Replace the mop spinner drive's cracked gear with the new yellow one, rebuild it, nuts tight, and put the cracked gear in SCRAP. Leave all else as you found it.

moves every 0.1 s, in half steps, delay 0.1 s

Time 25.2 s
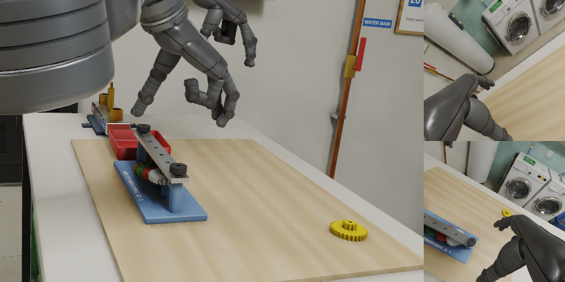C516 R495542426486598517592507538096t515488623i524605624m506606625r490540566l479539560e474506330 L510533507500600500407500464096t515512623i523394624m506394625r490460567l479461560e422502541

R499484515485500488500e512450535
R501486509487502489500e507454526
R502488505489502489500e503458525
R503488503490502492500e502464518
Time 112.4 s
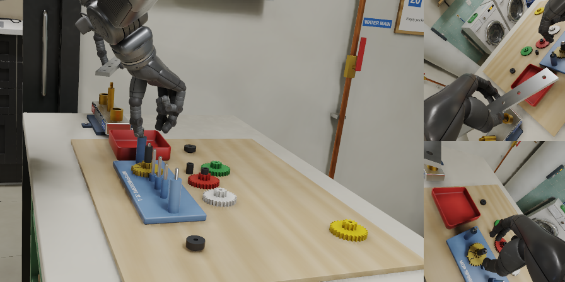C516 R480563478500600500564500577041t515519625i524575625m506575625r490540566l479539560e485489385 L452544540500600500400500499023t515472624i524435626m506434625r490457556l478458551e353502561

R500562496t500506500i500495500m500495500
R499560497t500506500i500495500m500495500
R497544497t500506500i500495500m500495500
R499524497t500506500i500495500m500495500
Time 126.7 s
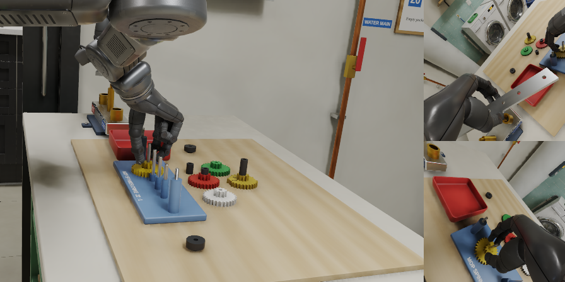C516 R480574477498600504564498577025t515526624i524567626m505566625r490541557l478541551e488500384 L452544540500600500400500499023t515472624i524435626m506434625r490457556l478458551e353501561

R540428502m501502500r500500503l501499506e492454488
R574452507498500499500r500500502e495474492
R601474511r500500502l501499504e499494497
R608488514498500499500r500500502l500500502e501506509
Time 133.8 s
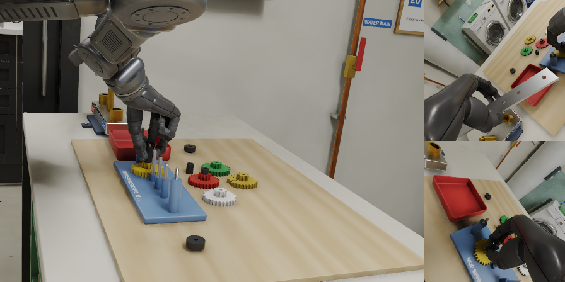C516 R480574478504600503564495577004t514535624i524553625m506556625r490543556l478542551e487498387 L452544540500600500400500499023t515472624i524435626m506434625r490457556l478458551e353501561

Rt500499500i500501500m500501500
Rt500499500i500502500m500502500
Rt500498500i500502499m500503500
R499496497t500497500i500503500m500503500
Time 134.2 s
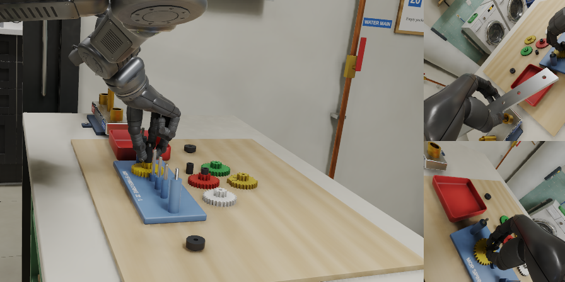C516 R480574478504600502564495577008t514533624i524555626m506558626r490543556l478542551e487498387 L452544540500600500400500499023t515472624i524435626m506434625r490457556l478458551e353501561

R499478497t500492500i500511500m500509500r500498504l501498502e497478501 Li499513496m500509497
R503456499t501487500i500516500m500513500r500499503l500499503
R512436507t501487500i500517500m500514500r500498507l501498506
R528430515t501492500r500500504
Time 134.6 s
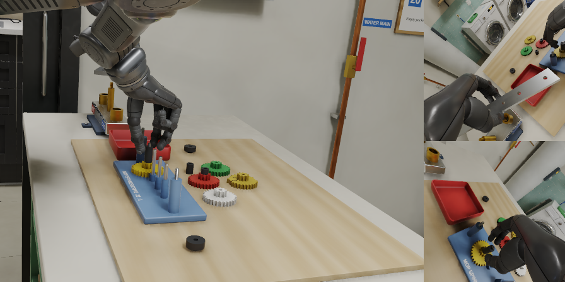C516 R480569478504600502564495577030t515524625i524568626m506569626r490542559l478540553e486494387 L452544540500600500400500499023t515472624i525435625m506434625r490457556l478458551e353501561

R556444532499500502500t500497500i500505500r500500504l500500503
R579468545499500504500r500500502l500500502e494490528
R591490554499500504500r500500502e495506541
R594500555499500504500e496522550
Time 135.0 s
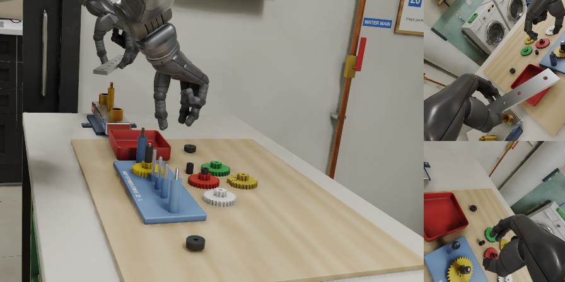C516 R493559485502600502564497577042t515518625i524575626m506575626r490541564l478540558e485489388 L452544540500600500400500499023t515472624i525435625m506434625r490457556l478458551e353501561

R587518552r500499501l501500501e498540555
R577530544499500502500r500499501e496548556
R551542528e496546544
R524542511r500499501e498534527
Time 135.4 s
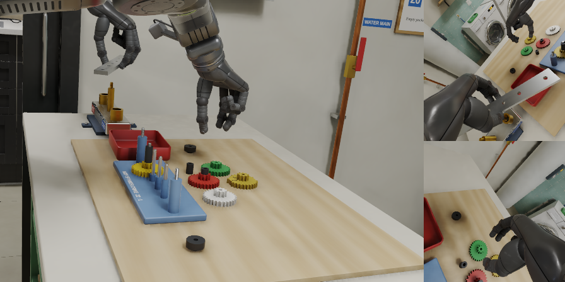C516 R510564496500600500564500577042t515518625i524575626m506575626r490541565l479539559e484496399 L452544540500600500400500499023t515472624i525435625m506434625r490457556l478458551e353501561

R506528500r500500501
hold
Lt503480494i497513496
hold
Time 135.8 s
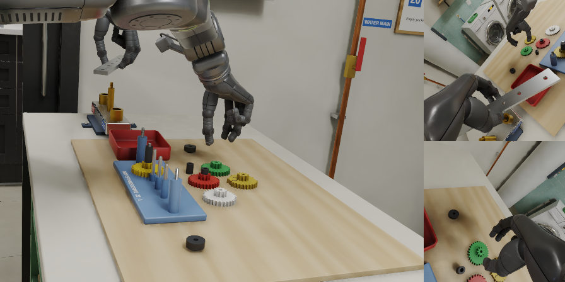C516 R512569497500600500564500577042t515518625i524575626m506575626r490540566l479539559e484500402 L452544540500600500400500499023t515472624i525435625m506434625r490457556l478458551e353501561

hold
R499514497t500505500i500494500m500494500
R499532497498500499500
R499548497t500505500i500494500m500494500
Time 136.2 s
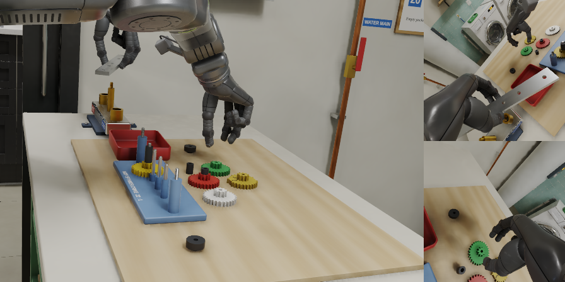C516 R512571497500600500564500577037t515520625i524573626m506572626r490540566l479539559e484501402 L452544540500600500400500499023t515473624i524435625m506435625r490457556l478458551e353501561

R499550497500500500500t500505500i500494500m500494500
R497542497t500505500i500494500m500494500
R497528497t500505500i500494500m500494500
R499512497t500505500i500494500m500494500
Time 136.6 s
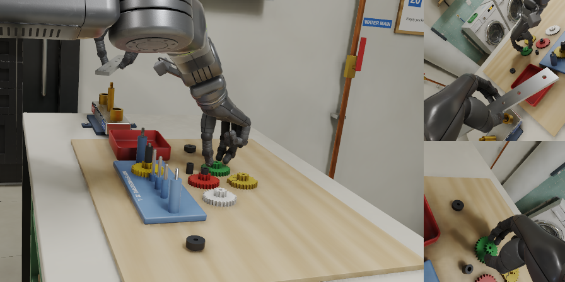C516 R512581497500600499564500577024t515526625i524565626m506565626r490540566l479539559e484507403 L452544540500600500400500499023t515473624i524435625m506435625r490457556l478458551e353501561

Rt500505500i500494500m500494500
Rt500505500i500494500m500494500
Rt500505500i500493500m500494500
Rt500501499i499498499m500499499
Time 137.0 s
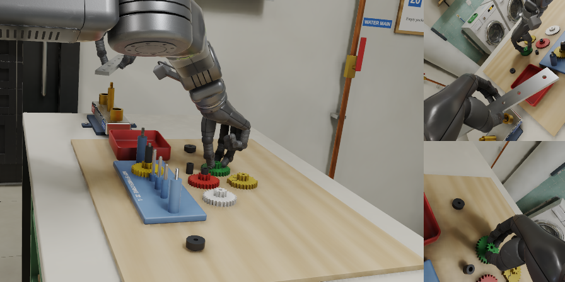C516 R512581497500600500564500577013t515531625i524559626m506558626r490540566l479539559e484508404 L452544540500600500400500499023t515473624i524435625m506435625r490457556l478458551e353501561

Rt500507498i499496498m500497498r500500499
Rt501514495i498494497m500495496r500500497l500500497
Rt502518494i498492497m500493496
Rt502516495r500500497
R499488497r500500497l501501498
